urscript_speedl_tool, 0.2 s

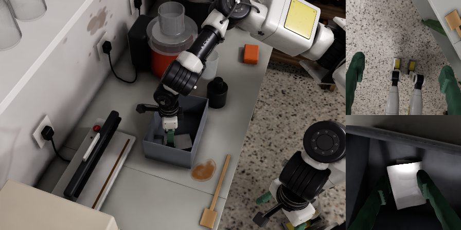R -32 1105 741, 0 100 0, -7 0 100, 46. L 240 903 347, 0 100 0, -42 0 91, 124. Camera 1159, -2 80 61, 100 2 0

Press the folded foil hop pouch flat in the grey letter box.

speedl(in_tool([0.051, -0.001, 0.059, -0.03, -0.01, -0.04]), a=5) # right
rq_move(166) # right
speedl(in_tool([0.000, 0.000, 0.000, 0.00, 0.00, 0.00]), a=5) # left
rq_move(0) # left
